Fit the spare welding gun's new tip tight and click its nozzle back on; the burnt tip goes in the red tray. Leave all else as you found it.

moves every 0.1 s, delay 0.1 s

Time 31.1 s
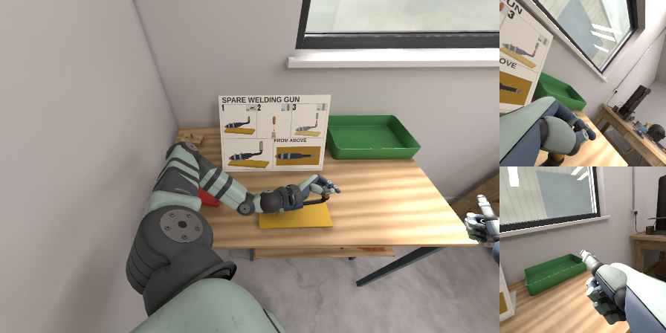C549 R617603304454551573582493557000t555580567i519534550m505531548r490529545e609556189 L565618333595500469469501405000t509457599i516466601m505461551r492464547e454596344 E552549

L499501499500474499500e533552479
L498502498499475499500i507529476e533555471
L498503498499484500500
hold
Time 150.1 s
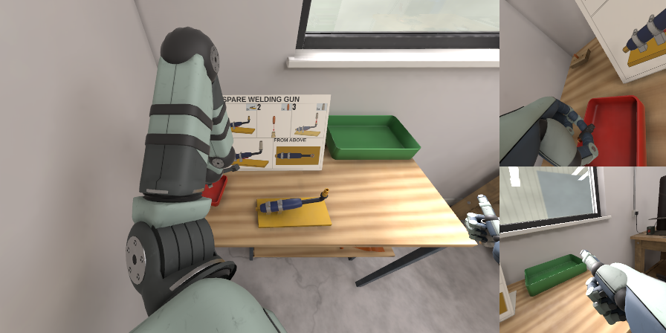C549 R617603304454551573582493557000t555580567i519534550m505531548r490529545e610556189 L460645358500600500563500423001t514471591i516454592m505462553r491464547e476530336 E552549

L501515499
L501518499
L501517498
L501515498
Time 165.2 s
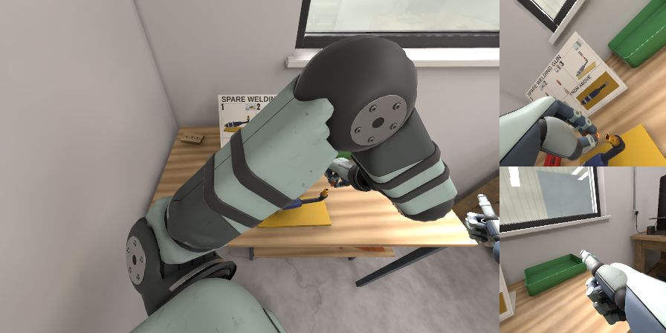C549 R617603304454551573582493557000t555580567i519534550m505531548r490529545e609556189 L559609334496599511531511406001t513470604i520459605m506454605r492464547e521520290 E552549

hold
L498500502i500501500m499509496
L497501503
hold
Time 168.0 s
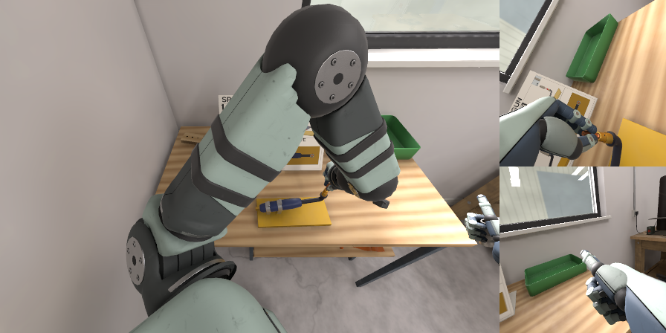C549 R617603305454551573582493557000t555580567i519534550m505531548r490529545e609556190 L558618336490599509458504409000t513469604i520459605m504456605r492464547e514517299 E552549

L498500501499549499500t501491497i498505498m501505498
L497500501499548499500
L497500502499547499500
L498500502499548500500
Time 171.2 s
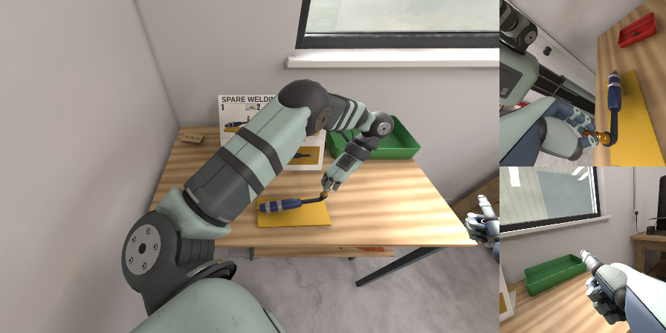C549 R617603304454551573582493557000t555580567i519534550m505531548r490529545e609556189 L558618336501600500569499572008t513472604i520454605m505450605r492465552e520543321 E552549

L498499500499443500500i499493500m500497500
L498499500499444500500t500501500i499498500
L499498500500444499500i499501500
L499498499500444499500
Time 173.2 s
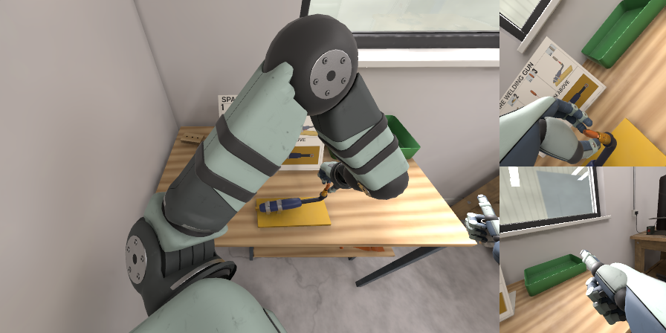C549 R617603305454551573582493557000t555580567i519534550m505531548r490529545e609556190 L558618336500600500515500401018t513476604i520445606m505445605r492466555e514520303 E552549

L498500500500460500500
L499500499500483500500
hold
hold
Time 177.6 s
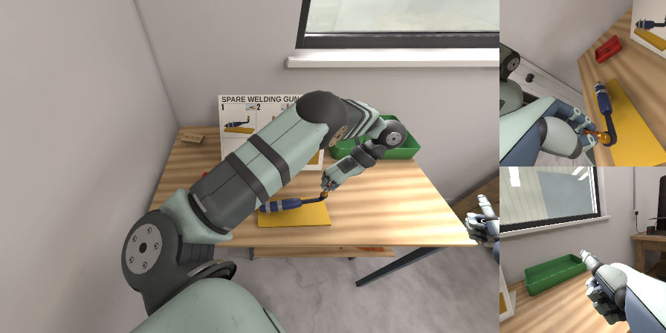C549 R617603304454551573582493557000t555580567i519534550m505531548r490529545e609556189 L558618336500600500593500536001t513469604i520456606m505456604r492464547e526545316 E552549

L498500500500496499500t500498499i500502499
L498500500500490499500t500501500i501500500m500500499
L498500500500474499500m500499500
L498500501500456499500t500501500i500499500m500499500
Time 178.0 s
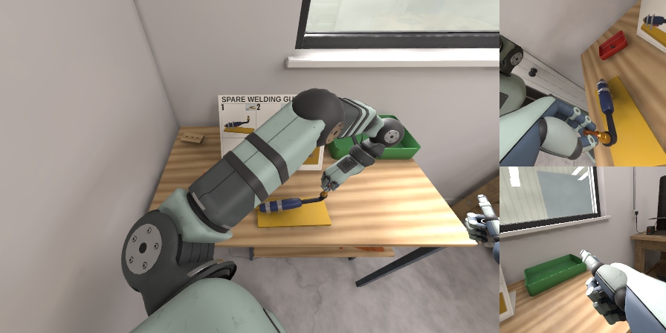C549 R617603304454551573582493557000t555580567i519534550m505531548r490529545e609556189 L558618336500600500585500553003t513471604i521455606m505455604r492464547e523544319 E552549

L498500501499446499500i499499500m500499500
L498500501499444499500t500503500i500497500m500497500
L498500501499445499500t500506500i500491499m500493499r500501502
L498499500499445499500t500505500i500489499m500492500r500501504
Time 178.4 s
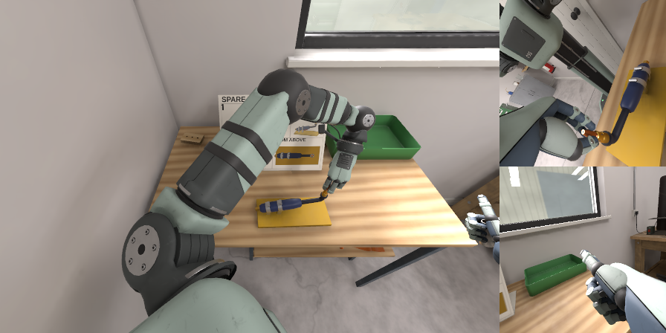C549 R617603304454551573582493557000t555580567i519534550m505531548r490529545e609556189 L558618336500600500531500595008t512473604i521453606m505451605r492464547e513541327 E552549

L498499499499445499500t500502500i499493500m500493500r500501504
L499499499499445499500i499498500m500498501r500501505e460481508
L499498500499445499500r500501504
L499498500499445499500i500501500r500501504
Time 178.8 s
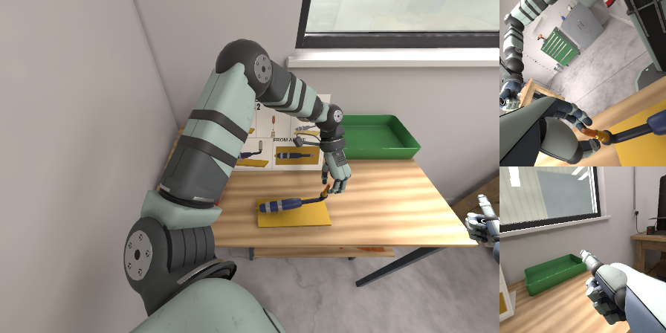C549 R617603304454551573582493557000t555580567i519534550m505531548r490529545e609555189 L558618336500600500452500588019t512476604i520445605m505444605r492465552e497532332 E552549

L499499500500444500500
L500499499500445500500
L500499499500445499500
L500499499500445499500
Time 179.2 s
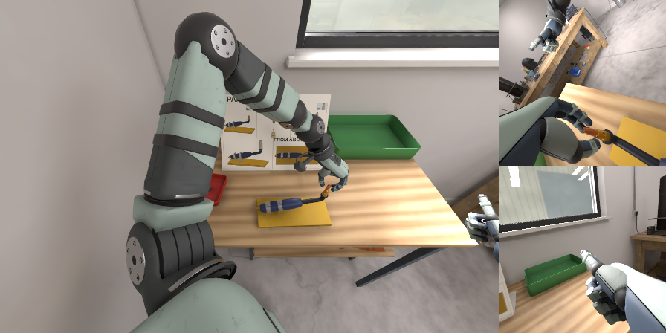C549 R617602304454551573582493557000t555580567i519534550m505531548r490529545e609556189 L558618336499600500403499525018t512476604i520445605m505445605r492466555e484524330 E552549

L500498499500446499500
L501498499500447499500e527485474
L501499498499448499500e532493479
L501499498499449499500
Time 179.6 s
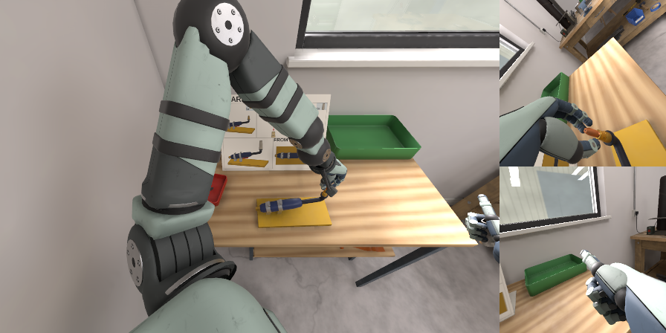C549 R617602304454551573582493557000t555580567i519534550m505531548r490529545e609556189 L558618336499600500414499450018t512476604i520445605m505445605r492466555e488517321 E552549

L500500499499448499500
L500500499500446499500
L499500499500444499500
L499499500500444499500
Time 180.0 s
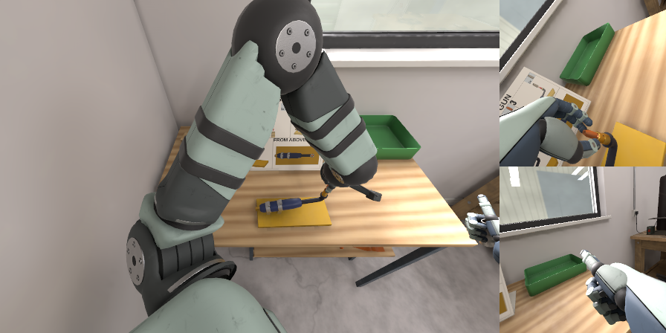C549 R617603304454551573582493557000t555580567i519534550m505531548r490529545e609556189 L558618336500600500473500404018t512476604i520445605m505445605r492466555e506516307 E552549

L498500500499444500500
L498500501499445500500
L498500500499459499500
L498500499500480500500
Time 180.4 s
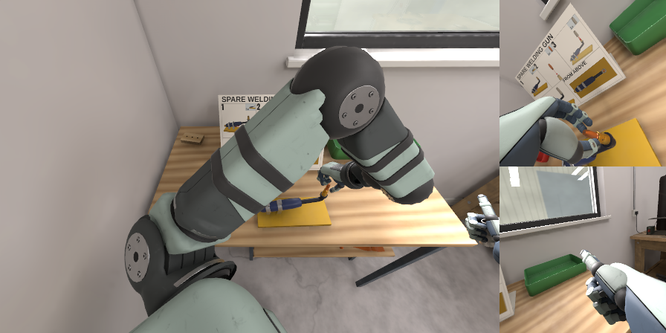C549 R617603304454551573582493557000t555580567i519534550m505531548r490529545e609556189 L558618336500600500550500414018t512476604i520445605m505445605r492466555e522525300 E552549

L497499499500495500500
hold
Lt500501500
L499500501500501500500t500497500i500503500m500504500
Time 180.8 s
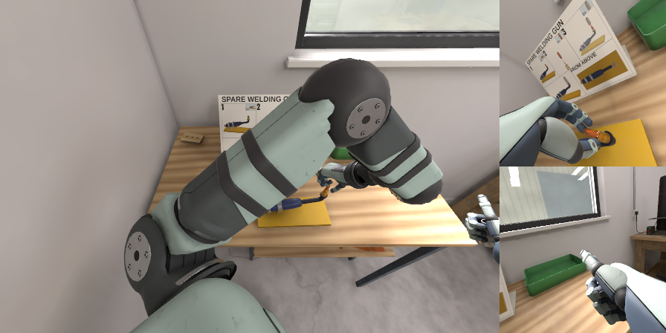C549 R617602304454551573582493557000t555580567i519534550m505531548r490529545e609556189 L558618336500600500559500419018t512476604i520445605m505445605r492466555e524527299 E552549

L499500501500502500500t500496500i500504500m500505500
L498500501500503500500i500504500m500505500
L498500500500503500500t500496500i500504500m500505500
L498500500500503500500t500496500i500505500m500505500
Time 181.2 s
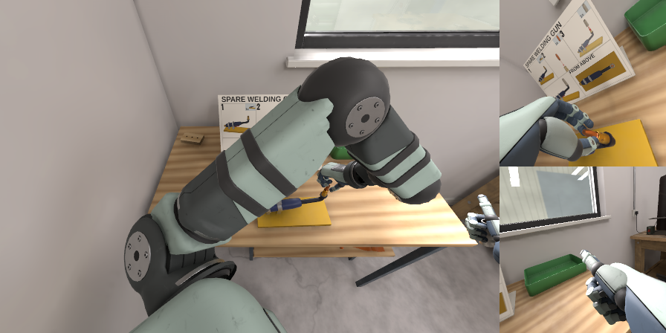C549 R617603304454551573582493557000t555580567i519534550m505531548r490529545e609556189 L558618336500600500556500417010t513472604i520449605m505450605r492466555e524527299 E552549

L498499500500504500500t500496500i500505500m500505500
L499499500500507500500t500496500i500505500m500506500
L499499500500511500500t500499500i500503500m500501499
L499499500500523500500t500495498i499502499m500503498e488490506
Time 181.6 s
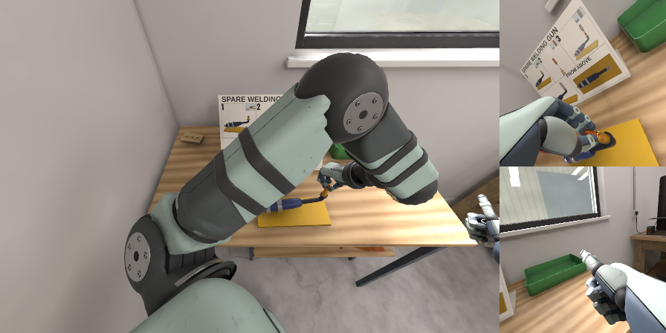C549 R617603304454551573582493557000t555580567i519534550m505531548r490529545e609556189 L558618336500600500547500412003t513470605i521454606m505454606r492466555e522525299 E552549

L499500500500540500500t501491497i499503498m500504497r500500498
L499499500501551499500t501492497
L499499500501554499500t501491497i499504499m500505498r500500497
L499499501501553500500t500490497m499506498
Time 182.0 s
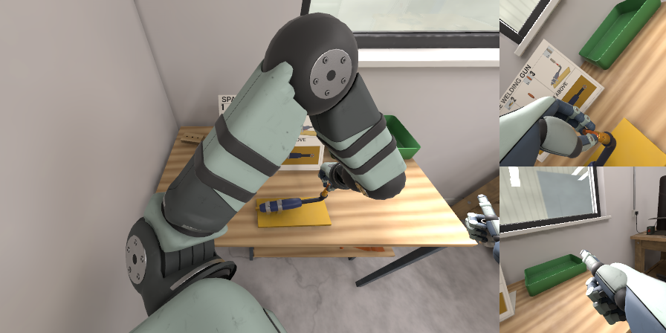C549 R617603304454551573582493557000t555580567i519534550m505531548r490529545e609556189 L558618336500600500491500400002t513469604i520454605m506454605r492466553e514519303 E552549

L499499501501554500500i498505498m499507497r500500498e454495538
L499499501501553500500t500489496i498505498r500500498
L499499501501551500500m500505497r500500498e454507539
L499499501501551500500t499491497i500504499m500503498r500500498
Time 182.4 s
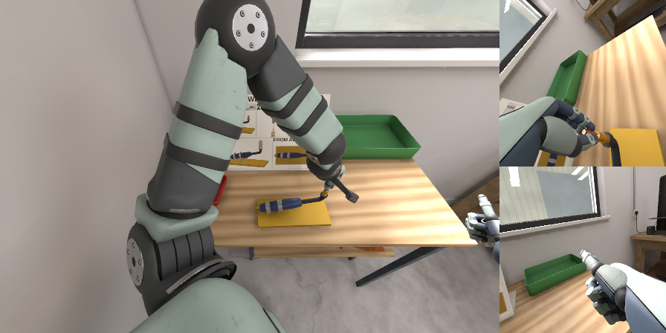C549 R617602304454551573582493557000t555580567i519534550m505531548r490529545e609556189 L558618336500600499418500442001t514469604i519454605m505456605r492466550e491517320 E552549

L499499502501552501500m500504498r500500498
L499499502501554501500t499489496i499505498r500499498
L499500501501555500500i498506498
L499500501501555500500
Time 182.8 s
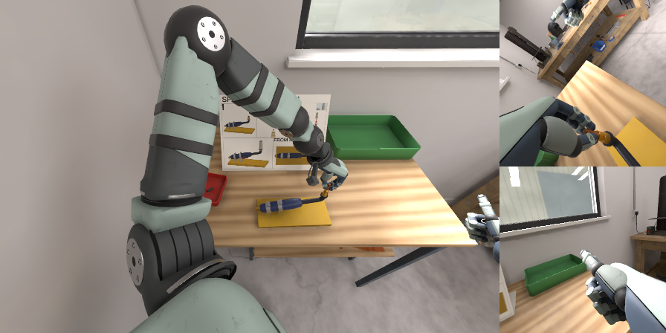C549 R617603304454551573582493557000t555580567i519534550m505531548r490529545e609556189 L558618336500600500400500506001t514468604i520454606m505456605r492465548e482522329 E552549

L499500501501555501500r500499499
L500500501501555501500
L500500500501555501500
L499500500501555501500
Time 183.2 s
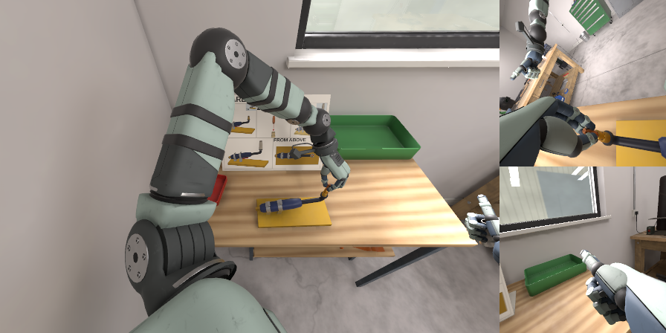C549 R617603304454551573582493557000t555580567i519534550m505531548r490529545e609556189 L559618336501600500442501582001t514468604i520453606m505456605r492464547e491531334 E552549

L499500499502555501500
L499500499502555501500t498491497i498508497
L498500499501555502500
L498500499501555502500
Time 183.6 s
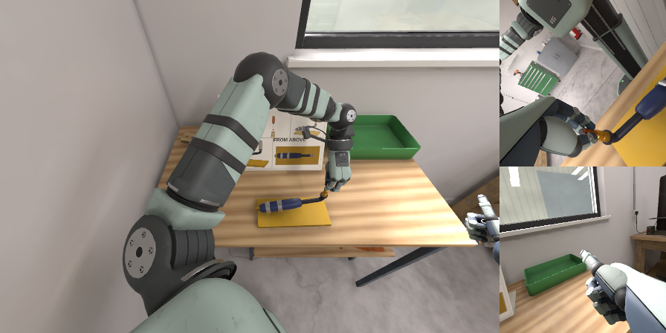C549 R617603304454551573582493557000t555580567i519534550m505531548r490529545e609556189 L558618336502600500508500600000t514467604i520453606m505456605r492464547e504537331 E552549

L498500498502555502500
L498500498502555501500
L498500499501555501500
L498500499501544501500t497490496i499506497
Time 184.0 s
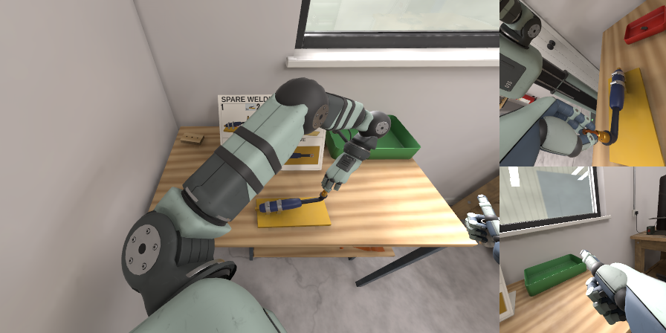C549 R617603304454551573582493557000t555580567i519534550m505531548r490529545e609556189 L558618336501600500578499563001t513468604i520454606m505456605r492464547e519543322 E552549

L498500499500523501500
hold
Lt497491497i498505498m500502499
hold
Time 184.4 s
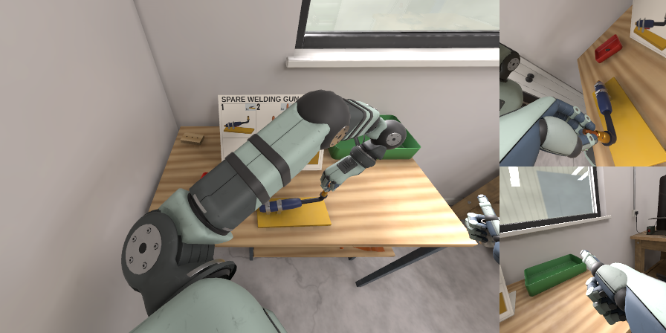C549 R617603304454551573582493557000t555580567i519534550m505531548r490529545e609556189 L558618336500600499593500537000t513468604i520454605m505456605r492464547e526544315 E552549

L498499500501498500500t499495498i499503499m500501499
L498499500501495500500t500499500i501500500m500501500
L498500500500483499500t500501500m500499500
L497500500500464499500i500499500
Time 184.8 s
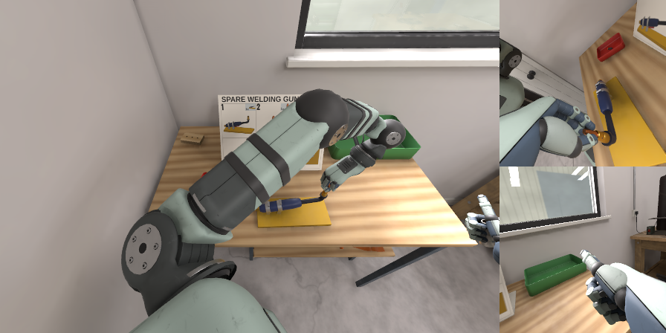C549 R617603304454551573582493557000t555580567i519534550m505531548r490529545e609556189 L558618336500600500588500547003t513470605i521453605m505455605r492464547e524544318 E552549

L497500501499450499500t500501500m500499500
L498500501499445499500t500501500i500498500m500499500
L498500501499444499500t501504500i500496500m500496500
L498499501499444499500t500506500i500493500m500491499r500501504
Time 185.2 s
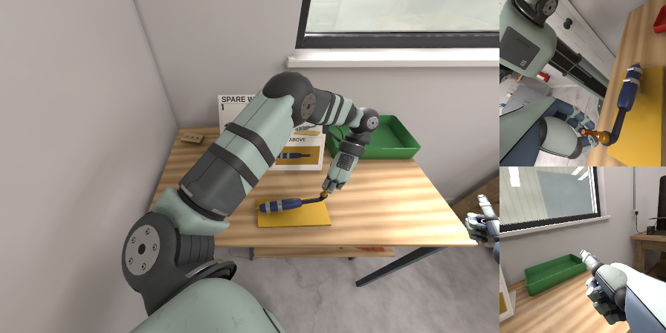C549 R617603304454551573582493557000t555580567i519534550m505531548r490529545e609556189 L558618336500600500541500591006t512471605i521452605m505453606r492464547e515542326 E552549

L498499500499444499500t500504500m500490499
L499499499499445499500m500494500r500501505e459482511
L499499500500445500500i499499500m500499501r500501504
L499499500500445500500r500501504
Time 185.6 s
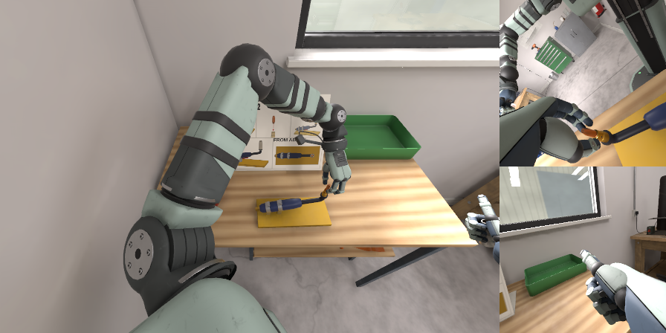C549 R617603304454551573582493557000t555580567i519534550m505531548r490529545e609556189 L558618336500600500461500592018t513476605i521446605m505444605r492466552e498534332 E552549

L499499500500445499500
L499499499499445499500
L500498499499445499500
L500498499500445499500e492485489
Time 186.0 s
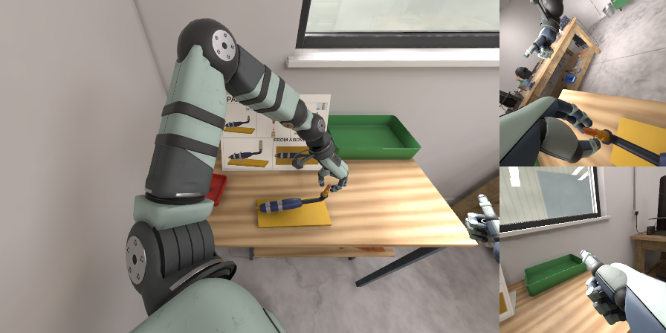C549 R617602304454551573582493557000t555580567i519534550m505531548r490529545e609556189 L558619336499600499406500535018t513476605i520446605m505445606r492466555e484526332 E552549

L500498499500445499500
L500499499500446499500
L501499499500447499500e536485471
L501499498500448499500
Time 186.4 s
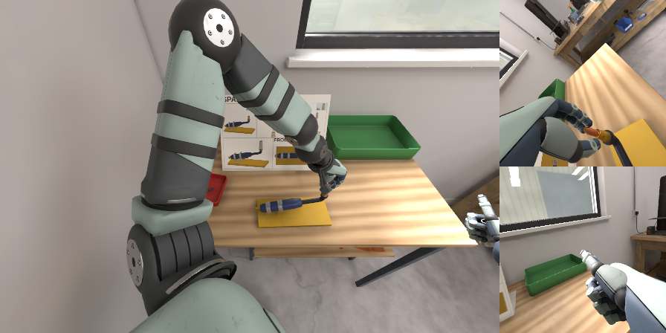C549 R617603304454551573582493557000t555580567i519534550m505531548r490529545e610556189 L558619336500600500409500458018t513476605i520446605m505445606r492466555e485519325 E552549

L501499498499449499500
L500499499499448499500
L499500499499445499500
L499500499499444500500
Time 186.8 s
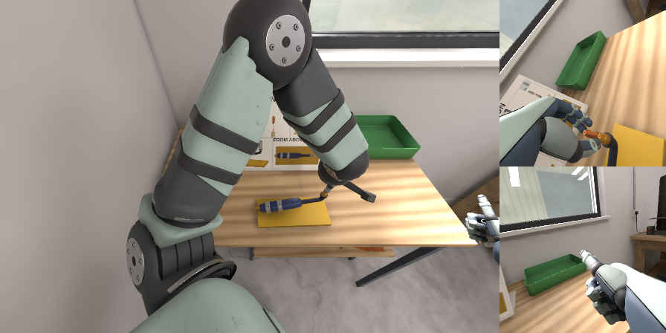C549 R617603304454551573582493557000t555580567i519534550m505531548r490529545e609556189 L558618336500600500473500404018t513476605i520446605m505445606r492466555e509517306 E552549

L499500500499444500500
L499500500500444499500
L498500500500449499500
L498500499500469500500
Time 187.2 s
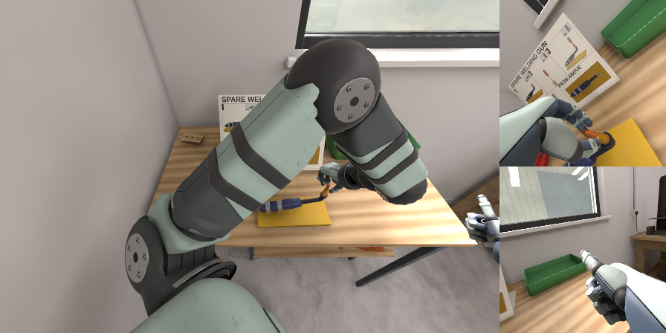C549 R617603304454551573582493557000t555580567i519534550m505531548r490529545e609556189 L558618336500600500543500410018t513476605i520446605m505445606r492466555e520523300 E552549

hold
hold
hold
hold
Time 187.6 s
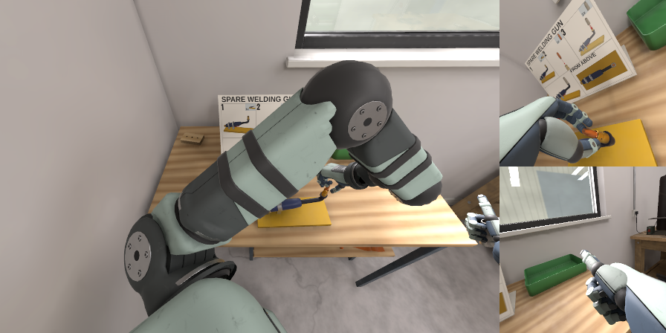C549 R617603304454551573582493557000t555580567i519534550m505531548r490529545e609556189 L558618336500600501558500419018t513476605i520446605m505445606r492466555e525528299 E552549

Lt500499500m500501500
Lt500496500i500503500m500504500
L498500501500502500500t500495500i500505500m500506500
Lt500495500m500506500
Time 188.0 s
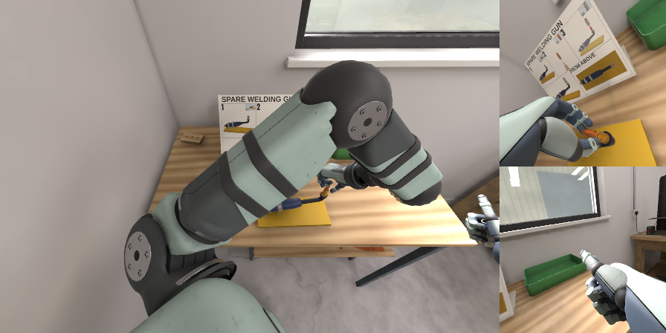C549 R617603304454551573582493557000t555580567i519534550m505531548r490529545e609556189 L558618336500600501558500418014t513474605i520447605m505447606r492466555e525528299 E552549

L498499500500503499500t500495500i500505500m500506500
L498499499499504500500t500495500i500505500m500506500
L498499500500505500500t500495500i500505500m500506500
L499499500500508500500t500498499i500501499m500502499
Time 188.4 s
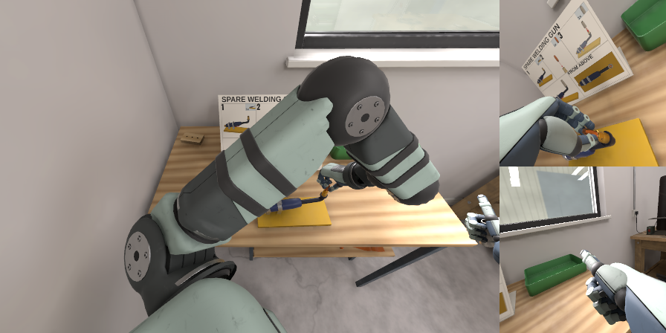C549 R617603304454551573582493557000t555580567i519534550m505531548r490529545e609556189 L558618336500600500552500415003t513469605i520453606m505454606r492466555e524527299 E552549

L499500500500515500500t500493497i499503498m500502497r500500499
L499500500500530500500t501491496i499504498m500503497r500500497
L498499501501545500500
L498498501501552499500e468481517
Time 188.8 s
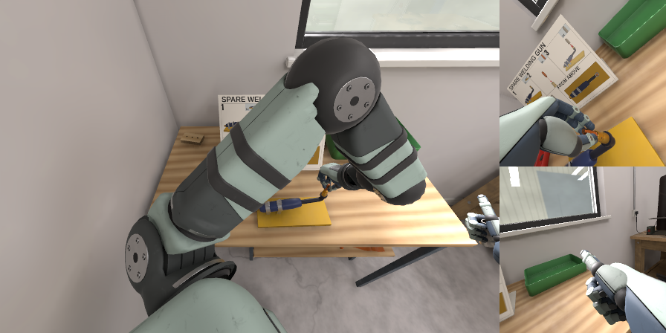C549 R617603304454551573582493557000t555580567i519534550m505531548r490529545e609556189 L558619336499600500523500403002t513468604i520453605m505454605r492466553e520523300 E552549

L499498501501553500500t500491497m500504498r500500498
L499499502501553500500t499490497i499505498r500500498
L500498502501552500500t499489496m500505498r500500498
L499498502501550500500m500504498r500500498
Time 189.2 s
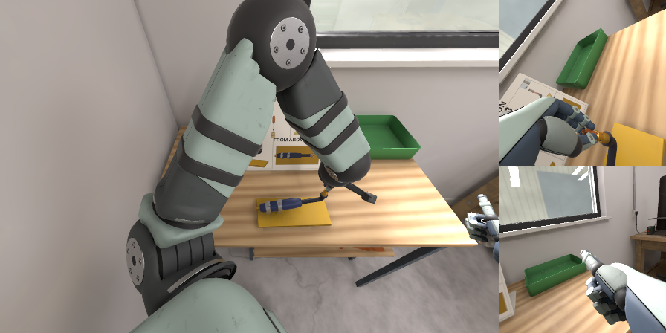C549 R617602304454551573582493557000t555580567i519534550m505531548r490529545e609556189 L558619336500600500448500415001t514468604i520453605m505455605r492466551e505516309 E552549

L499498502501550500500r500500498
L500499502501551500500r500499498
L500499502501553500500
L500499502501554500500
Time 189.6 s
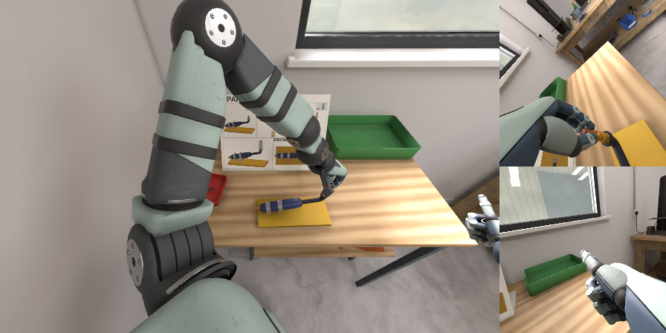C549 R617602304454551573582493557000t555580567i519534550m505531548r490529545e609556189 L558619336500600500404500473001t514468604i520453605m505455605r492466548e486519324 E552549

L500499502501555500500
L500499501501555501500r500499499
L500499501501555501500
L500499501501555501500
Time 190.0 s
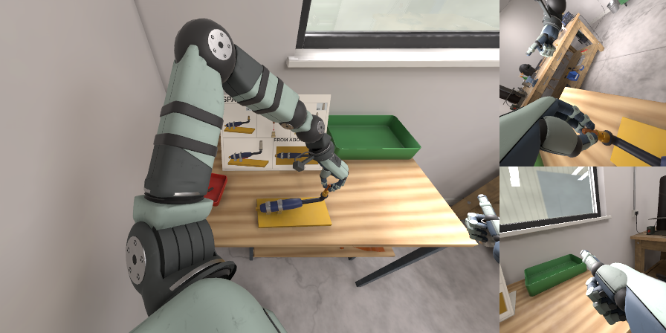C549 R617603304454551573582493557000t555580567i519534550m505531548r490529545e610556189 L559619336501600500413500550001t514468604i520453605m505455605r492465548e483526332 E552549

L500499500501555501500
L500500499501555501500
L499500499501555501500
L499499499501555502500
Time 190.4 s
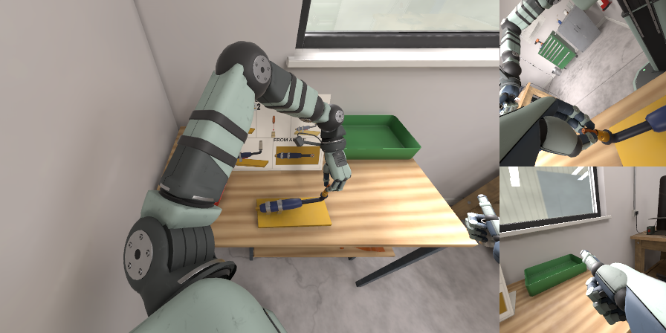C549 R617603304454551573582493557000t555580567i519534550m505531548r490529545e609556189 L559619336502600500475500597001t514467604i520453605m505455605r492464547e497533333 E552549

L499500498501555502500
L498500498501554501500
L498499498501554501500
L498499498501554501500
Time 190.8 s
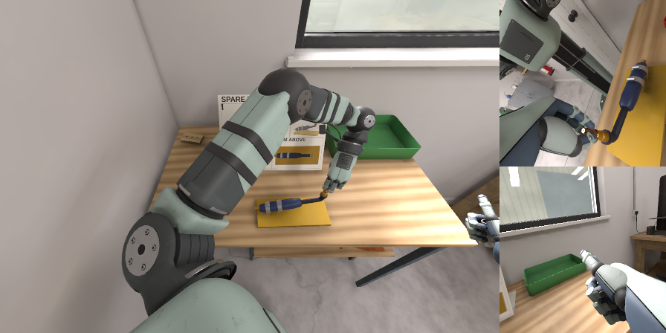C549 R617603304454551573582493557000t555580567i519534550m505531548r490529545e609556189 L558619336501600500552500585001t514467604i520453605m505455605r492464547e513541327 E552549

L498499498501554501500
L497499499501538501500
L497499499500517500500
Lt498490496i498506498m500503499r499499500
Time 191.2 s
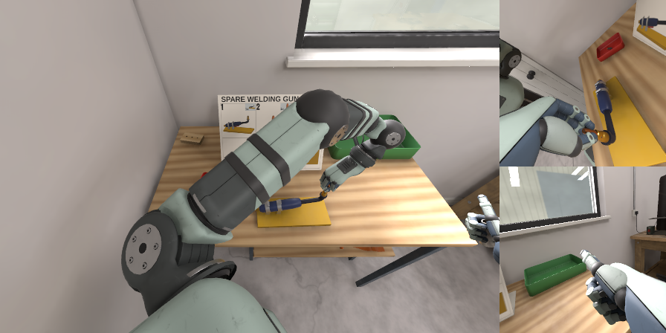C549 R617603304454551573582493557000t555580567i519534550m505531548r490529545e608556189 L558619336500600500593500537001t514467604i520453605m505456604r492464547e525544316 E552549

hold
Lt498490497m500502499
L498499500501496500500t499495499i500502500m500501500
L498499500501491500500t500499500i501500500m500499500r501501500
